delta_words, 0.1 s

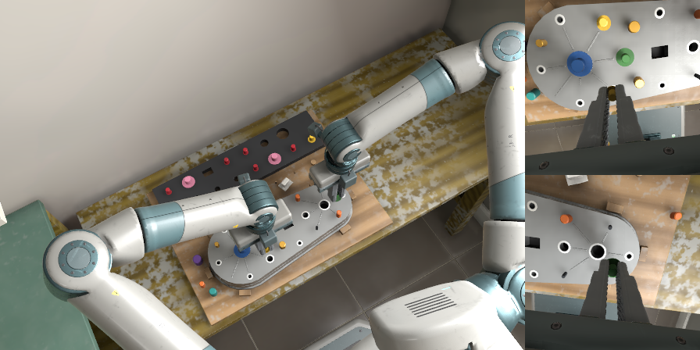R 90 1185 533, 0 100 0, 88 0 48, 12. L -83 1184 402, 0 100 0, 88 0 48, 10. Base. Camera 1292, -7 89 44, 100 8 0

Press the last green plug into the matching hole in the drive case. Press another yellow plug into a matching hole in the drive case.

R up 1 close 11 L right 0 close 10 B500500500
